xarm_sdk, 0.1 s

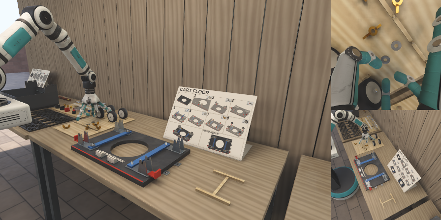R 590 129 50, 0 -1 -100, 9 100 -1, 34, tips 0 -25 133, 113 -36 129, 14 20 133, -14 20 133, -112 -36 129. Base. Camera -150 -1007 464, 77 57 -28, 60 -80 1
arm.set_servo_cartesian([589.6, 128.6, 50.4, -179.7, -0.1, 174.6])
arm.set_gripper_position(181)
arm.move_thumb(0.0, -24.9, 132.8)
arm.move_index(113.1, -36.4, 128.9)
arm.move_middle(14.5, 20.2, 132.8)
arm.move_ring(-14.3, 20.2, 132.5)
arm.move_little(-112.4, -36.4, 129.5)
base.move(0.0, 0.0, 0.0)

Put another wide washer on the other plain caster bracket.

arm.set_servo_cartesian([590.2, 127.0, 42.8, -180.0, 0.2, 174.6])
arm.move_index(113.6, -37.0, 128.4)
arm.move_middle(14.2, 19.7, 132.8)
arm.move_ring(-14.3, 20.3, 132.5)
arm.move_little(-112.3, -36.3, 129.6)
base.move(0.0, 0.1, 0.0)
